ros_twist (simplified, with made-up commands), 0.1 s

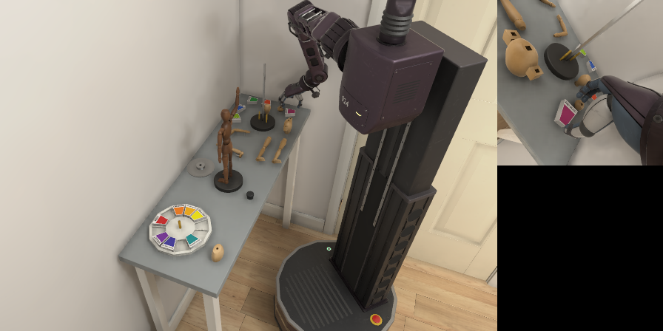R -8 -541 51, -9 -15 -98, 87 -49 0, 52, tips 13 7 104, 20 72 105, 5 72 105, -8 34 55, -18 33 50. Base. Camera 698 689 1042, -28 -67 -69, -92 38 0

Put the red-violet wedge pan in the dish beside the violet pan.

twist: {linear: {x: 0.000, y: -0.001, z: -0.062}, angular: {x: 0.00, y: 0.00, z: 0.00}}
gripper: {position: 0.052}
thumb: {thumb_x: 0.000, thumb_y: 0.000, thumb_z: 0.000}
index: {index_x: 0.000, index_y: 0.000, index_z: 0.000}
middle: {middle_x: 0.000, middle_y: 0.000, middle_z: 0.000}
ring: {ring_x: 0.000, ring_y: 0.000, ring_z: 0.000}
little: {little_x: 0.000, little_y: 0.000, little_z: 0.000}
cmd_vel: {linear: {x: 0.000, y: 0.000}, angular: {z: 0.00}}
